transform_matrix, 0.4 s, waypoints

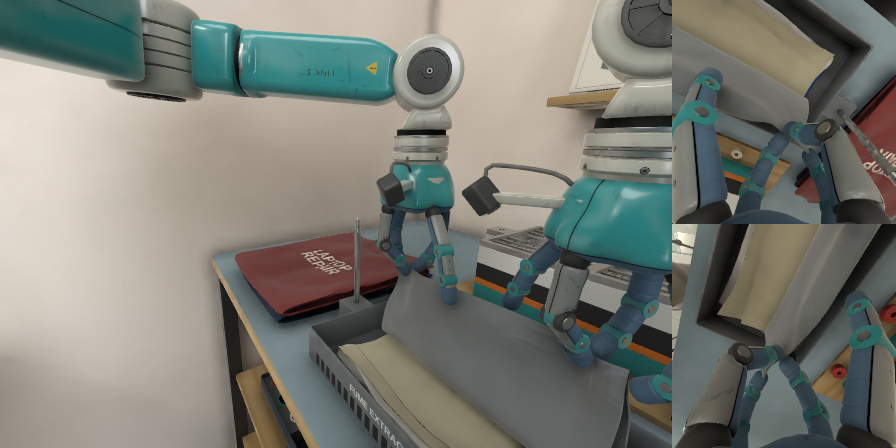R 420 35 123, 0 0 -100, 80 -60 0, 0, tips 0 -10 121, 75 0 122, 0 3 118, -33 0 123. L 485 208 122, 0 -1 -100, -80 60 0, 0, tips 0 9 121, 75 0 122, 0 -3 119, -36 0 123. Base. Head 39 15. Camera 150 59 271, 75 61 -26, 63 -78 0
right matrix: 0.604 0.797 -0.001 0.420 0.797 -0.604 0.005 0.035 0.003 -0.004 -1.000 0.123; gripper: 0.000; thumb: 0.000 -0.010 0.121; index: 0.075 0.000 0.122; middle: 0.000 0.003 0.118; ring: -0.033 0.000 0.123
left matrix: -0.601 -0.800 -0.003 0.485 -0.800 0.601 -0.008 0.208 0.008 -0.002 -1.000 0.122; gripper: 0.000; thumb: 0.000 0.009 0.121; index: 0.075 0.000 0.122; middle: 0.000 -0.003 0.119; ring: -0.036 0.000 0.123
base: 0.000 0.000 0.000
head: 0.679 0.261

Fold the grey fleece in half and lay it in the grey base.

right matrix: 0.604 0.797 -0.001 0.413 0.797 -0.604 0.004 0.038 0.003 -0.004 -1.000 0.115; thumb: 0.000 0.010 0.108; middle: 0.000 -0.020 0.100
left matrix: -0.601 -0.800 -0.004 0.478 -0.799 0.601 -0.008 0.210 0.009 -0.002 -1.000 0.114; thumb: 0.000 -0.010 0.108; index: 0.076 0.000 0.122; middle: 0.000 0.020 0.100; ring: -0.037 0.000 0.123
